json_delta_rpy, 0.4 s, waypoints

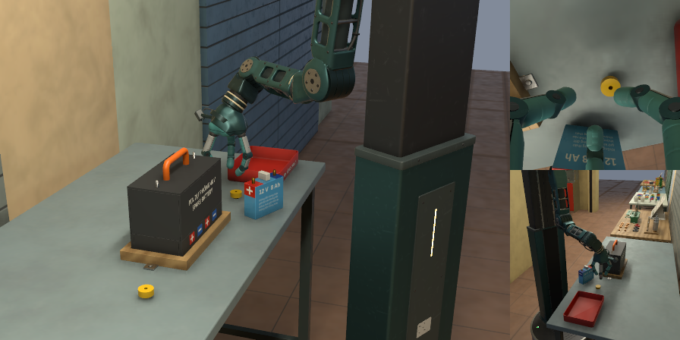R 399 42 868, 1 1 -100, -28 -96 -1, 45, tips 0 -31 152, 27 15 152, -26 15 152. Base. Camera -842 1039 1450, 71 -62 -35, -66 -75 0

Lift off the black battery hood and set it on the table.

{"arm": {"position": {"x": -16.0, "y": 113.0, "z": 117.4}, "rotation": {"roll": -0.5, "pitch": 0.3, "yaw": 8.8}, "grip": 0.31, "thumb": {"thumb_x": 0.0, "thumb_y": -0.6, "thumb_z": 0.0}, "index": {"index_x": 0.4, "index_y": -0.4, "index_z": -0.1}, "middle": {"middle_x": 0.1, "middle_y": 0.2, "middle_z": 0.1}}, "base": {"forward": -0.1, "left": 0.0, "turn_left": 0.0}}
